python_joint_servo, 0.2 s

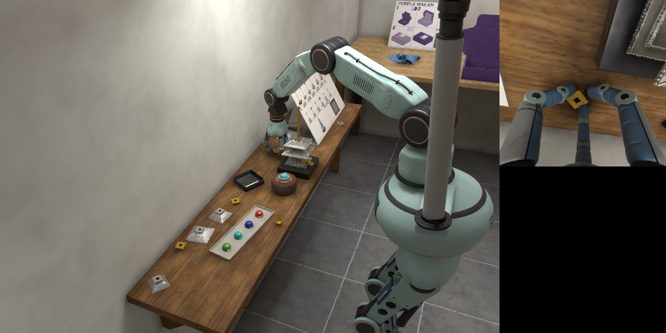R joints 24 62 69 3 44 -98, 559 -257 16, 0 0 -100, 31 95 0, 24, tips 0 -22 146, 14 9 144, -18 13 146. Torso joints 309. Base. Camera -73 1186 961, 40 -74 -54, -90 -44 -5
arm.servo_j([0.417, 1.079, 1.212, 0.053, 0.763, -1.708])
arm.gripper.move(0.024)
arm.move_thumb(0.000, -0.022, 0.146)
arm.move_index(0.014, 0.009, 0.144)
arm.move_middle(-0.018, 0.013, 0.146)
torso.move(0.309)
base.move(0.000, 0.000, 0.000)

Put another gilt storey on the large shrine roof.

arm.servo_j([0.417, 1.074, 1.215, 0.053, 0.766, -1.708])
arm.gripper.move(0.005)
arm.move_thumb(0.000, -0.014, 0.143)
arm.move_index(0.009, 0.005, 0.141)
arm.move_middle(-0.010, 0.005, 0.141)
